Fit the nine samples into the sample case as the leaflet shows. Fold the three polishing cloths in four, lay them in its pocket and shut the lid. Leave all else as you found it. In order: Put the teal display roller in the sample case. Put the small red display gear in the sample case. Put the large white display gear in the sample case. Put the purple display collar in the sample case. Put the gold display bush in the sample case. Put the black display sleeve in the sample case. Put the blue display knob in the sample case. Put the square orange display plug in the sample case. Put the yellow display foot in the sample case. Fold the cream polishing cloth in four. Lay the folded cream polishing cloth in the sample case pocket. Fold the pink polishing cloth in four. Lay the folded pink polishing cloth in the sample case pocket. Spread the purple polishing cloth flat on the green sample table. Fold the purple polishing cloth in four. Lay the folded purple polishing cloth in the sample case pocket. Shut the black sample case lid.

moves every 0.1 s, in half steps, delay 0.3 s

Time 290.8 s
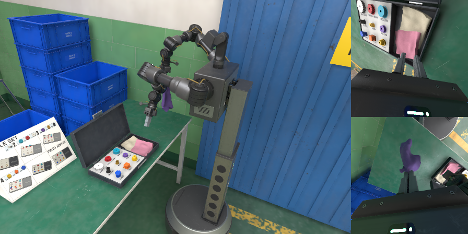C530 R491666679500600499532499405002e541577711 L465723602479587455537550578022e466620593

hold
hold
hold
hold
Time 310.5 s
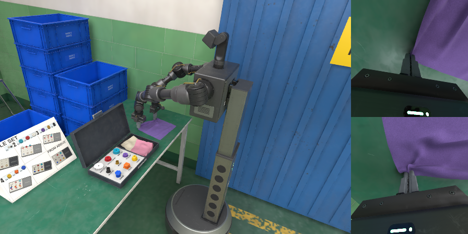C530 R475759689500600500455500410002e519648700 L445757649497599513589508455002e474656594

R482498512 L500500500
R477500515 L500502500
R480502513 L500504500
R485504510 L500506500
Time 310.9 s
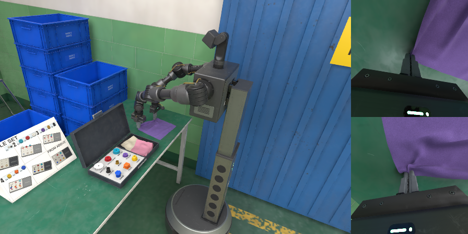C530 R474759690500600500455500410002e518648699 L445757649497599513589508455002e474655594

R490506508500500500510e499516489
R497506506500500500506e503514496
R500504509500500500505e503508501
R502504508e504502503 L500504500
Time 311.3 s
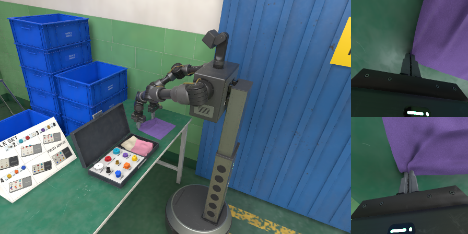C530 R470760692500600500456500410002e517650696 L444758649497599513589508455002e474656594

R502504508500500500512e504502503
R502504508e502502503
R502504508500500500506e502502503
R502504508e502502503
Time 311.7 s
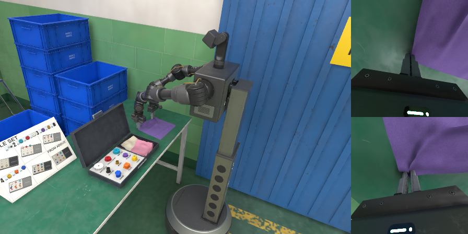C530 R470760694500600500455500410017e518651696 L444758649497599513589508455002e475656594

R502504508500500500506e501502502
R502504508e504502503
R502504508502500499506
R502504508
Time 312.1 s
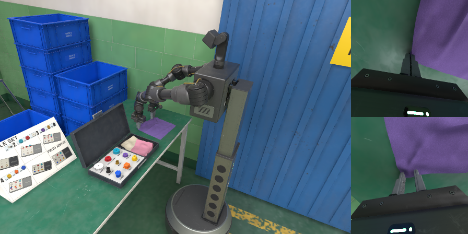C530 R470760695500600500456500410029e518651697 L444758649497599513589509455002e475656594

R504504507 L500502500500500500510
R503504505 L498504501500500500509
R502504503500500500500 L497504504
hold
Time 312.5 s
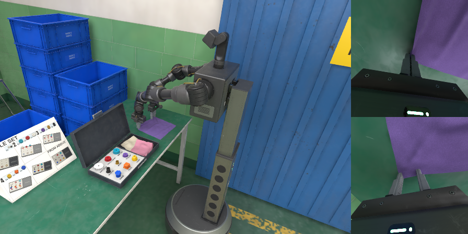C530 R470760696500600500456500410035e518651697 L444758649497599513589509455002e475656594

hold
hold
L499500498
hold
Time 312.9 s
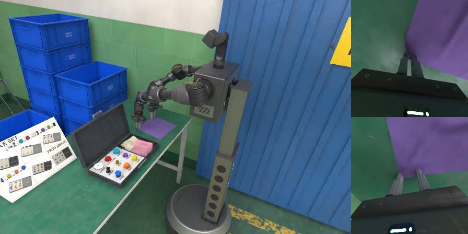C530 R470760697500600500456500410035e518651697 L444758649497599513589509455011e476657595

hold
hold
R503500501 L495500503500500500513
R503498501 L491500505500500500517
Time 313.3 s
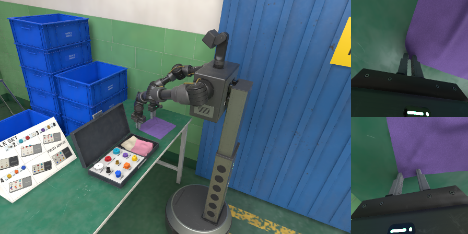C530 R470760697500600500456500410035e518651697 L444758649497599513589509455011e476657595

R502492503 L486502508
R502486503 L485498510
R503474505 L484490513e517506511
R505466504500500500497 L487484510500500500503e488482500
R502456503 L489474504e469462494
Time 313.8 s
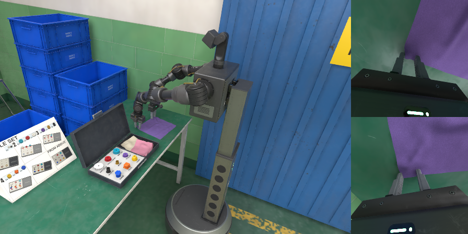C530 R471759697500600500456500410035e519649699 L442759650497599513589508455028e482661598

R503454498 L495462498e456448488
R512450493 L511444491e432430469
R523454487 L523434487e426426454
R519468489 L520448491
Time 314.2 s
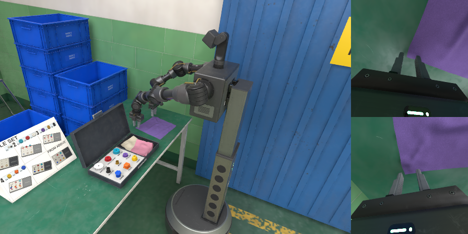C530 R471752698500600500456500410032e520643703 L440755652497599513589508455031e477654598

L509478495500500500503
hold
L500502500
hold
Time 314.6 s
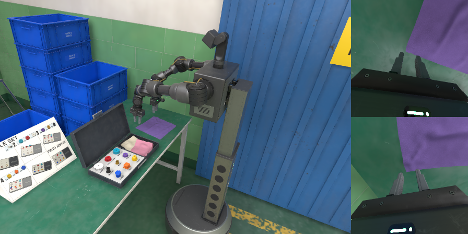C530 R475744696500600501456500410032e522637708 L443744650497599513589509455031e467644591

hold
hold
hold
R506504494500516500500 L509504500
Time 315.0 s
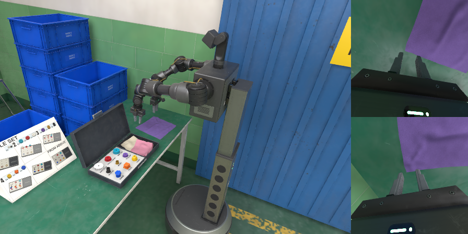C530 R474744696500600500456500410032e522637708 L443744650497599513589509455034e467644591

R510506490500530500500 L517506497497502499500
R515508485500538500500 L522508495
R515506485500540500500 L521506493497502499500
R516506487500540500500 L521506493497502499500
